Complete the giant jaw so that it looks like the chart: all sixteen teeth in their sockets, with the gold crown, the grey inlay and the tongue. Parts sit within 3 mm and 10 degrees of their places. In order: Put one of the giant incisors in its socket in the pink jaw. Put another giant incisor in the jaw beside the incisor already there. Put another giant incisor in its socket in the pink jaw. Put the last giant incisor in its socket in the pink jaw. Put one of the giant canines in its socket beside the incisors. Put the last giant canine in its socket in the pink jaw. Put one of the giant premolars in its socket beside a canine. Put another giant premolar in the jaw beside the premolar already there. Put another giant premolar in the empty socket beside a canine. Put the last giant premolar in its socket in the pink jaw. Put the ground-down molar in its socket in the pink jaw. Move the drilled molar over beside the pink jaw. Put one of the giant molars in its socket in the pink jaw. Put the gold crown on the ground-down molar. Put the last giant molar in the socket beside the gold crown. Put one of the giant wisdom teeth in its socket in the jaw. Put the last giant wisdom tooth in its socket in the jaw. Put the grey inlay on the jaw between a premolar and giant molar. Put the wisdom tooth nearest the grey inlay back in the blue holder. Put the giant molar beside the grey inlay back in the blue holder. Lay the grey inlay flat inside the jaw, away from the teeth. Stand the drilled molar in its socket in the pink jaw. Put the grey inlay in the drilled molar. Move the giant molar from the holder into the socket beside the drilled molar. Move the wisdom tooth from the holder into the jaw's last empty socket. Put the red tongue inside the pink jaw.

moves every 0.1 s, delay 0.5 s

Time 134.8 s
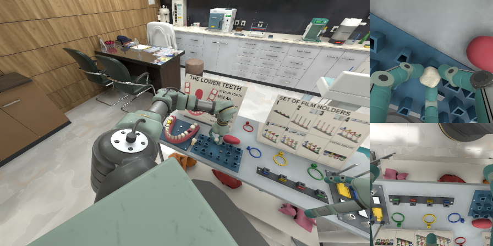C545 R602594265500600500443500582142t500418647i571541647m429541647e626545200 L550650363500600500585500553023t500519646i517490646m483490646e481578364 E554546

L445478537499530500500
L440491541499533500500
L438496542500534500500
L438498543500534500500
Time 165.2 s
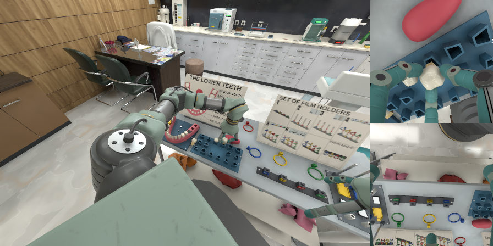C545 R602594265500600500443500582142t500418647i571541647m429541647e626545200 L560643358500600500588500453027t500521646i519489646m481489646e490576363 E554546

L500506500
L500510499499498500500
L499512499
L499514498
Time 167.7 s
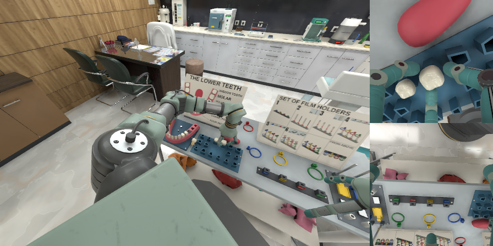C545 R602594265500600500443500582142t500418647i571541647m429541647e626545200 L560650358500600499590499456038t500527646i523486646m476486646e490580362 E554546

L470483512500443501500
L468489513500440501500
L468492513500439501500
L469494513500438501500
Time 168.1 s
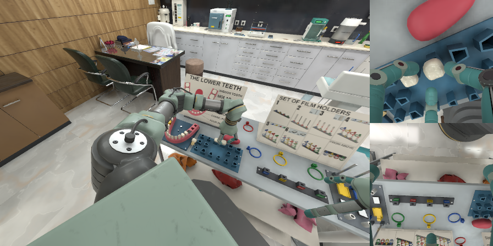C545 R602594265500600500443500582142t500418647i571541647m429541647e626545200 L558644359500600499594499467040t500528646i524486646m476486646e488577363 E554546

L469495513500438501500
L469495513500438501500
L468495513501438501500
L469495513501438501500e476507496
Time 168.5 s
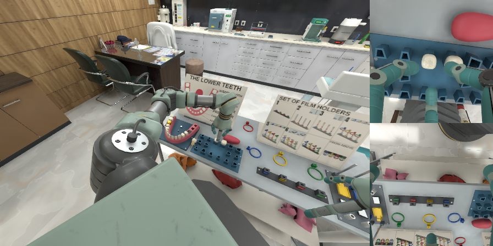C545 R602594265500600500443500582142t500418647i571541647m429541647e626545200 L550639363501600499597500525040t500528646i524486646m476486646e480577364 E554546

L468495513500438501500e475508495
L469495513500438500500
L468495513500438500500
L469495513501438501500e476499496
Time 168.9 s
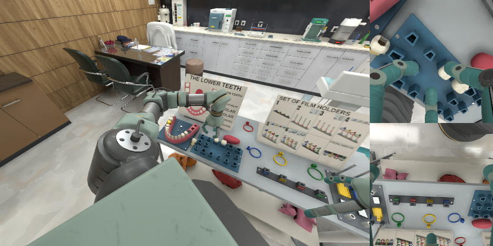C545 R603594265500600500443500582142t500418647i571541647m429541647e626545200 L540637368500600499561500579040t500528646i524486646m476486646e470579364 E554546

L469495513500439501500e477496497
L470495512500439501500
L470495512500441500500
L472496511501445500500
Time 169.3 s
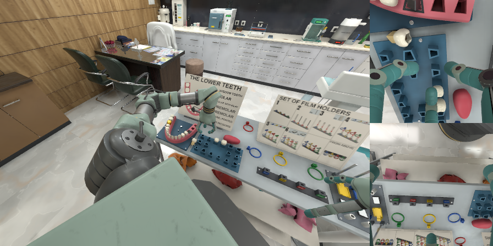C545 R603594266500600500443500582142t500418647i571541647m429541647e626545200 L531636372500600499499501600040t500528646i525486646m476486646e462581362 E554546

L474496510501451500500
L478496508501458500500
L483496507500466500500
L488497504500476500500
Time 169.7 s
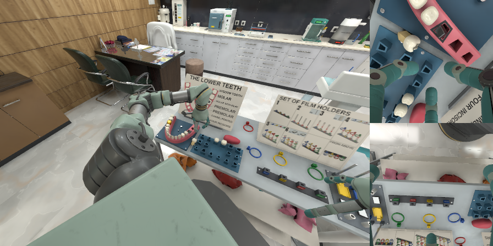C545 R603594266500600500443500582142t500418647i571541647m429541647e626545200 L521635376500600499438500579040t500528646i525486646m476486646e453580361 E554546

hold
hold
hold
hold
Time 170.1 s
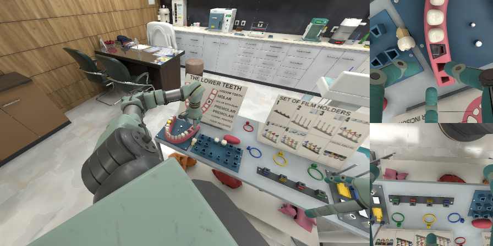C545 R603594266500600500443500582142t500418647i571541647m429541647e627545200 L514634380500600500407500537040t500528646i524486646m476486646e447579359 E554546

hold
hold
Lt500500501i500499501
Lt500508503i507496503m493496503
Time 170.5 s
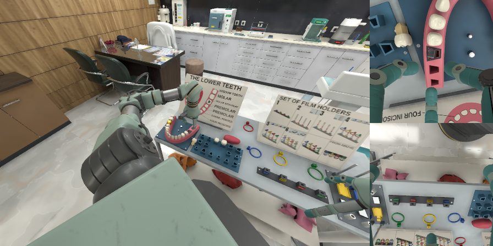C545 R603594266500600500443500582142t500418647i571541647m429541647e627545200 L511634381500600500402500522040t500528646i525486646m476486646e444579359 E554546

Lt500522505i521487505m478487505
Lt500539503i536479502m463479502
Lt500542498i539478497m461477497
Li528484495m472484495
Lt500518496
hold
Lt500505499
Lt500501500
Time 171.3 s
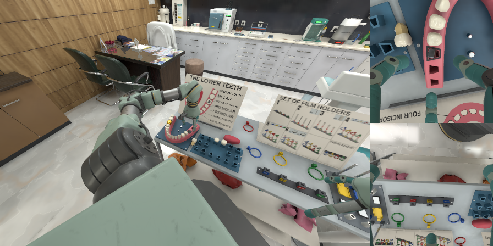C545 R603594266500600500443500582142t500418647i571541647m429541647e626545200 L511634381500600500402500522084t500550651i543475651m457475651e444579359 E554546

Lt500490500i493504500m507504500
Lt500486500i489506500m510506500
Li490506500m510506500
Lt500492499i491505499m509505499
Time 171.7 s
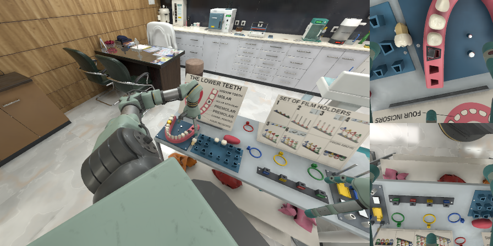C545 R603594266500600500443500582142t500418647i571541647m429541647e627545200 L511634381500600500402500522142t500582647i570459647m429459647e444579359 E554546

Lt500494500i490506500m510505500
Lt500495500i490506500m510506500
Lt500494500i489506500m511506500
Lt500493500i490506500m510506500
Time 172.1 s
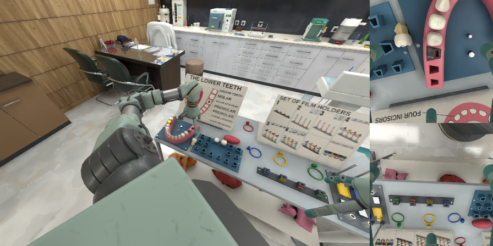C545 R603594266500600500443500582142t500418647i571541647m429541647e626545200 L511634381500600500402500522133t500574647i564463647m435463647e444579359 E554546

Lt500492500i490506500m510506500
Lt500492500i490506497m510506498
Lt500492500i490506493m510506494
Lt500491500i490506490m510506490
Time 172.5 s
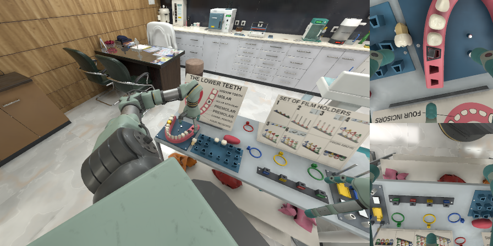C545 R603594266500600500443500582142t500418647i571541647m429541647e626545200 L511634381500600500402500522109t500565647i552470647m447469647e444579359 E554546

Lt500491500i489506489m511506488
Lt500489494i490506492m510506491
Lt500488491i490505496m510505496
Lt500488488i492505499m509505499
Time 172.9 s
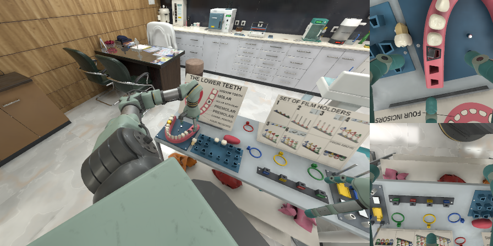C545 R603594266500600500443500582142t500418647i571541647m429541647e626545200 L511634381500600500402500522084t500556647i540477646m459476646e444579359 E554546

Lt500488491i495503500m505503500
Lt500491495i496503500m505503500
Lt500493498
Lt500495499
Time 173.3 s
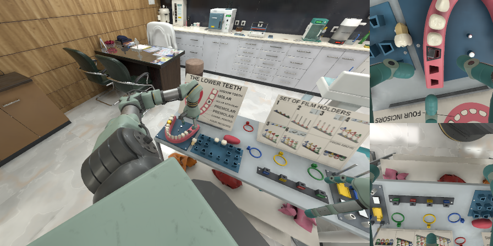C545 R603594266500600500443500582142t500418647i571541647m429541647e626545200 L511634381500600500402500522055t500544646i527485634m473484634e444579359 E554546

Lt500495500
Lt500494500i499500500
Lt500496499i497501498m503502498
Lt500498500i499500500m500500499
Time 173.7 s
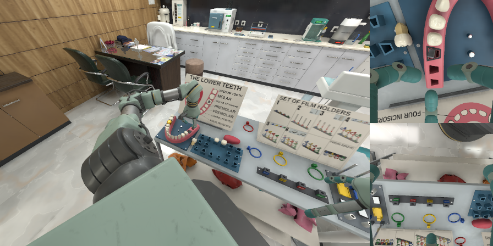C545 R603594266500600500443500582142t500418647i571541647m429541647e626545200 L511634381500600500402500522033t500529634i519489633m481489633e444579359 E554546

Lt500499500m499500500
hold
Li501500500
hold
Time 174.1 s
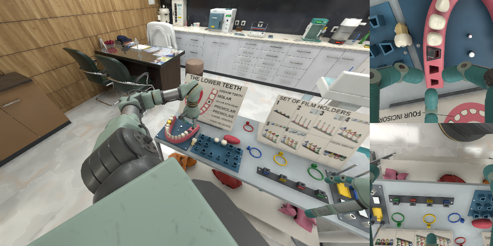C545 R603594266500600500443500582142t500418647i571541647m429541647e626545200 L511634381500600500402500522026t500523633i518490633m483490633e444579359 E554546

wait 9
L499500499
L499501499
L499502499500499500500
L500502498
L500502498
hold
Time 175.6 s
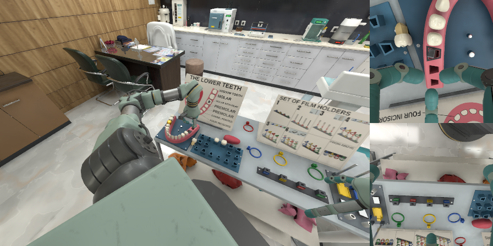C545 R603594266500600500443500582142t500418647i571541647m429541647e626545200 L511634381500600500402500522024t500520633i517490632m483490633e444579359 E554546

L499502499
L499502499
L499502499
L500502498
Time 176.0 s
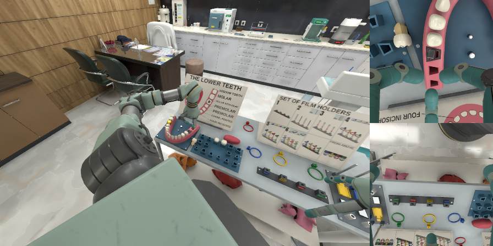C545 R603594266500600500443500582142t500418647i571541647m429541647e627545200 L511635381500600500402500521024t500520633i517490632m483490633e444580358 E554546

L500501498
L500502498
L499502498
L499502498
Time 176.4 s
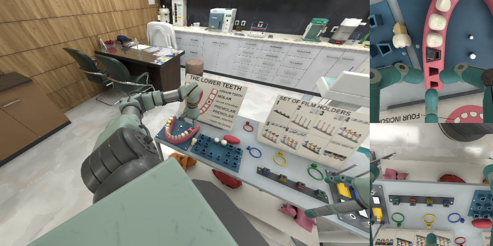C545 R603594266500600500443500582142t500418647i571541647m429541647e626545200 L511636381500600500402500521024t500520633i517490632m483490633e444580358 E554546

L499502499
L500501499
L500501499
L500502498
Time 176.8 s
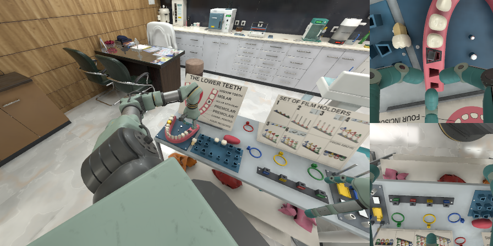C545 R603594266500600500443500582142t500418647i571541647m429541647e626545200 L511637381500600500402500521024t500520633i517490632m483490633e445581358 E554546

hold
L499502498
L499502499
L499502499
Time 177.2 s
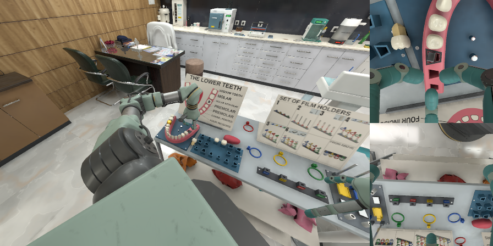C545 R603594266500600500443500582142t500418647i571541647m429541647e627545200 L511638381500600500402500521024t500520633i517490632m483490633e445581358 E554546

L500502499
L500502498
L500502498
L499502498
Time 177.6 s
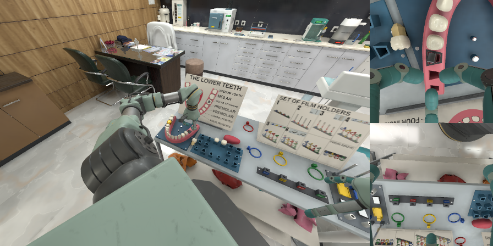C545 R603594266500600500443500582142t500418647i571541647m429541647e626545200 L511639381500600500402500521024t500520633i517490632m483490633e445582358 E554546

L499501499
L499501499
hold
hold
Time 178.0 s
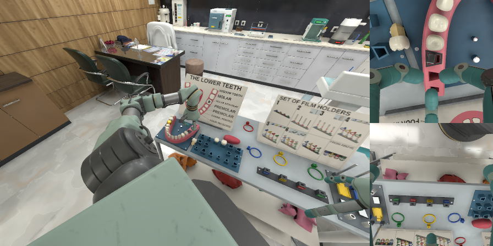C545 R603594266500600500443500582142t500418647i571541647m429541647e627545200 L512640381500600500402500521024t500520633i517490632m483490633e445582357 E554546

hold
L487498510
L474499521
L459503534
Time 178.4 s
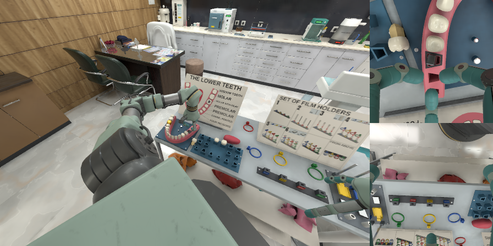C545 R603594266500600500443500582142t500418647i571541647m429541647e627545200 L511641381500600500402500521024t500520633i517490632m483490633e445583357 E554546

L454510539
L461521533
L474531522
L487534509
L495530503
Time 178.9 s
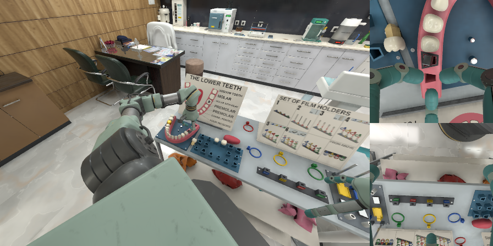C545 R603594266500600500443500582142t500418647i571541647m429541647e626545200 L509641384500600500402500521024t500520633i517490632m483490633e443582357 E554546

L498519500
hold
hold
hold
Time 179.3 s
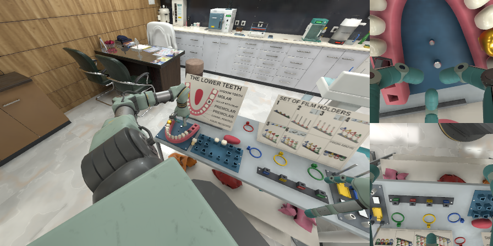C545 R603594266500600500443500582142t500418647i571541647m429541647e627545200 L497647394500600500402500521024t500520633i517490632m483490633e438580356 E554546

hold
hold
hold
hold
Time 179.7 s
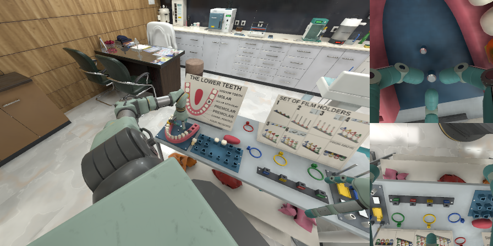C545 R603594265500600500443500582142t500418647i571541647m429541647e626545200 L496655396500600500402500521024t500520633i517490632m483490633e439584354 E554546

L500497498
hold
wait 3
L499500499
L499501499
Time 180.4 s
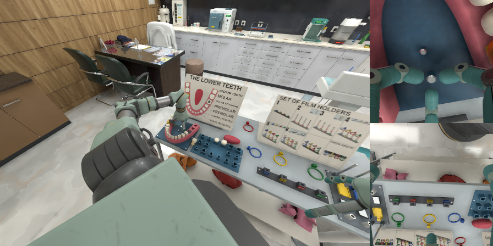C545 R603594265500600500443500582142t500418647i571541647m429541647e627545200 L496655395500600500402500521024t500520633i517490632m483490633e439584354 E554546

hold
hold
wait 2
Lt500495500i496502500m505502500
hold
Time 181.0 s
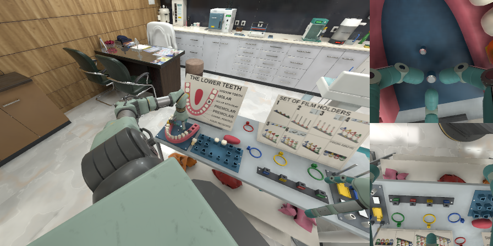C545 R603594265500600500443500582142t500418647i571541647m429541647e627545200 L496655396500600500402500521024t500520633i517490632m483490633e439584354 E554546

Lt500495500i496502500m505502500
Lt500496500i496502500m504503500
Lt500496500i496502500m504503500
Lt500496500i496502500m504503500
Lt500495500i496502500m505503500
Lt500497500i496503500m502501500
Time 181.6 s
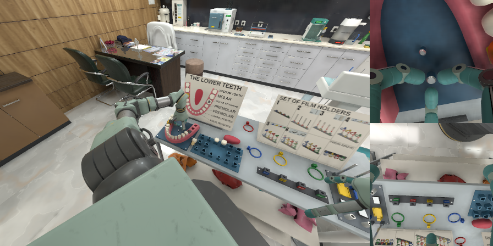C545 R603594265500600500443500582142t500418647i571541647m429541647e627545200 L496656396500600500402500521018t500516633i515492633m486492633e439584354 E554546

Lt500499498i498501498m503501497
Lt500498497i497502497m504502496
hold
Lm504502497
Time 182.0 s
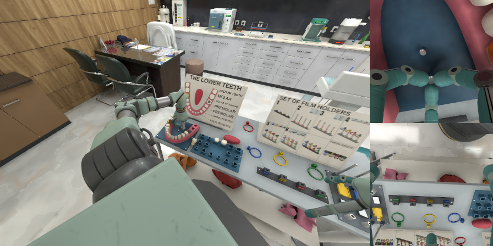C545 R603594265500600500443500582142t500418647i571541647m429541647e627545200 L496656396500600500402500521007t500512633i511494633m490495633e439584354 E554546

hold
hold
Lt500499499i498501499m502501499
Lt500501500i499500500m501500500
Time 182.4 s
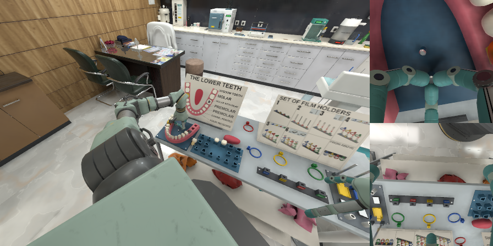C545 R603594266500600500443500582142t500418647i571541647m429541647e627545200 L496656396500600500402500521007t500511633i510494633m490495633e439584354 E554546

Lt500502500i501499500m499499500
Lt500503500i503498500m497498500
Lt500504500i504498500m496498500
Lt500507500i507496500m492496500
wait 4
L499497498
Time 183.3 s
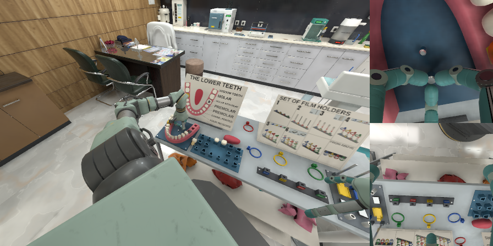C545 R603594265500600500443500582142t500418647i571541647m429541647e627545200 L496656396500600500402500521012t500514633i512493633m488493633e439584354 E554546

L499495498
L501485497
L504470495501500501500
L513462487503500503500
L526465474505500506500
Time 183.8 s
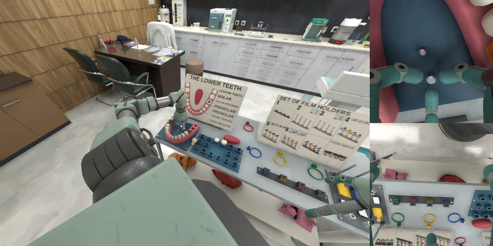C545 R603594265500600500443500582142t500418647i571541647m429541647e627545200 L496656396500600500402500521025t500520633i518490633m482490633e439584354 E554546

L536476465507500508500
L540487462507500508500e532503511
L535497468507500507500e531502510
L525505476505500505500e526500508
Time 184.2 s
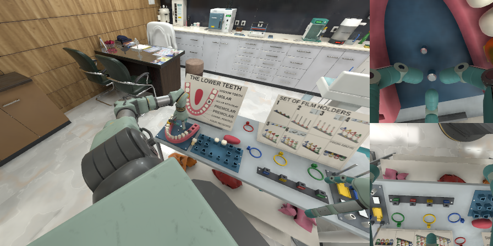C545 R603594265500600500443500582142t500418647i571541647m429541647e627545200 L496653395500600500402500521025t500520633i518490633m482490633e438583355 E554546

L515508485e519501505
L507506491
hold
hold
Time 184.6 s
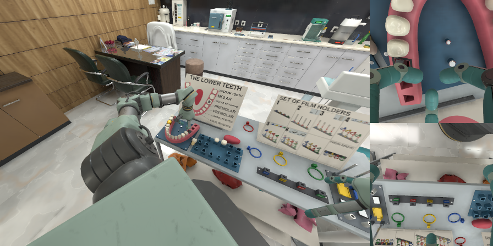C545 R603594265500600500443500582142t500418647i571541647m429541647e627545200 L505644387493600506403492521025t500520633i518490633m482490633e443581358 E554546

hold
hold
hold
L500501499500500501500
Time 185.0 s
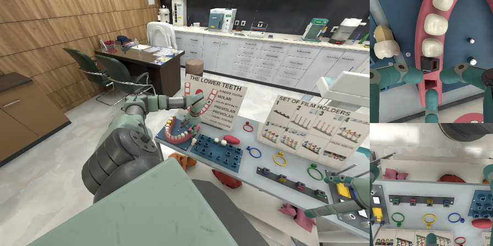C545 R603595266500600500443500582142t500418647i571541647m429541647e626545200 L511646381489599511403487521025t500520633i518490633m482490633e449581360 E554546

L499503499
L499504499e505499502
L499504499e503497502
L499504499
L500504499
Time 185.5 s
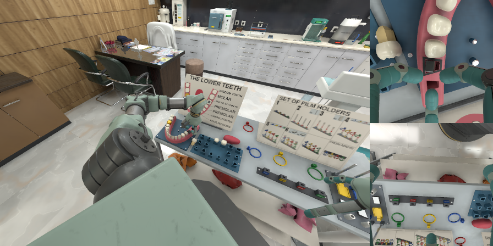C545 R603595266500600500443500582142t500418647i571541647m429541647e626545200 L511647381489599511403487521025t500520633i518490633m482490633e449581360 E554546

hold
L500502499
L500501499
L499501498
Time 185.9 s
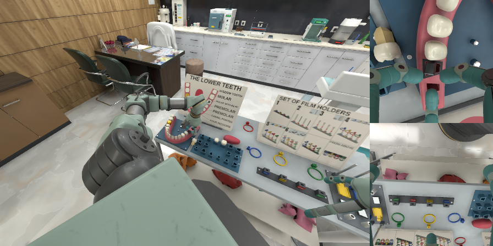C545 R603595266500600500443500582142t500418647i571541647m429541647e626545200 L511648381488599510403486521025t500520633i518490633m482490633e450581360 E554546

hold
L499500498
L500499499
hold
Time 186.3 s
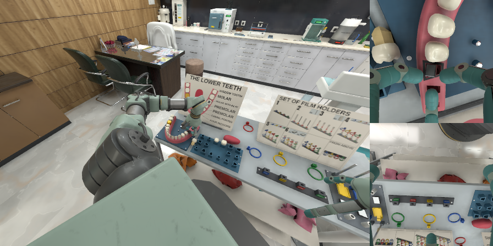C545 R603595266500600500443500582142t500418647i571541647m429541647e626545200 L511650381488599510403486520025t500520633i518490633m482490633e450581360 E554546

hold
Lt500495500i496502500m505502500
Lt500494500i495503500
Lm505503500
L500498499t500496499i495503499m505503499
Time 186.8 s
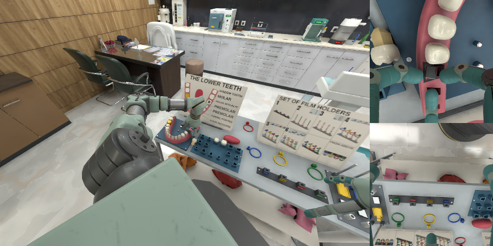C545 R603595266500600500443500582142t500418647i571541647m429541647e626545200 L511650381488599510403486520025t500520633i518490633m482490633e450581360 E554546

Lt500501499i499500499m505503499
Lm505503499
L500499499m505502500
Lm504502500
Lm504502500
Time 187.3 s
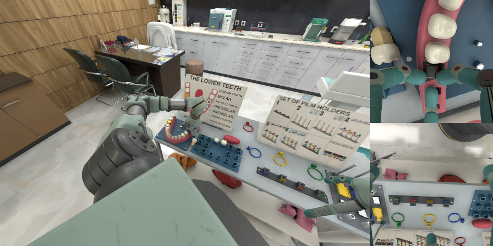C545 R603595266500600500443500582142t500418647i571541647m429541647e626545200 L511650381488599510403486520016t500516633i514492633m486492633e450581360 E554546

Lt500499500i499501500m501501499
Lt500497499i496503498m503502497
hold
Lt500497499
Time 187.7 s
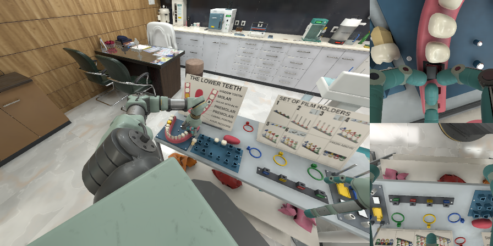C545 R603595266500600500443500582142t500418647i571541647m429541647e626545200 L511650381488599510403486521012t500516632i513492632m492495633e450581360 E554546

hold
hold
hold
L500498499
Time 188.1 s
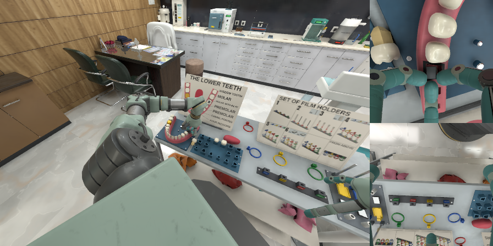C545 R603595266500600500443500582142t500418647i571541647m429541647e626545200 L511650381488599510403486521009t500516632i513492632m495497632e450581360 E554546

L500497499
hold
hold
L500497498
L499496498
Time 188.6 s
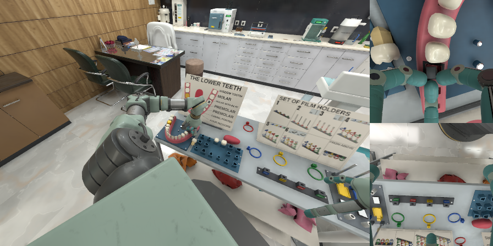C545 R603595266500600500443500582142t500418647i571541647m429541647e627545200 L511650381488599510403486521007t500516633i512492632m497498630e450581360 E554546

hold
L499496499
L500496499
L500495499
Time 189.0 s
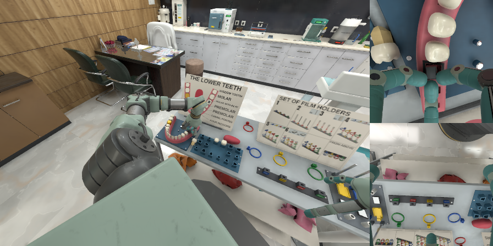C545 R603595266500600500443500582142t500418647i571541647m429541647e626545200 L511650381488599510403486521007t500516633i512492632m497498630e450581360 E554546

L500495499
L500494499
L500494499t500497498i499504498
L500492498
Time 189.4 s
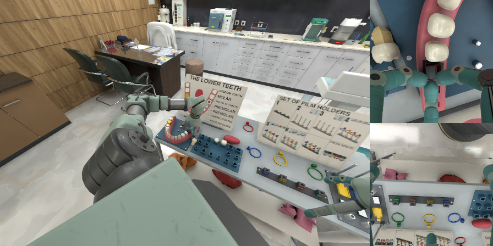C545 R603595266500600500443500582142t500418647i571541647m429541647e626545200 L511649381488599510403486521007t500516633i511492632m497498630e450581360 E554546

L499492499
L497491500
L495492503
L491493507
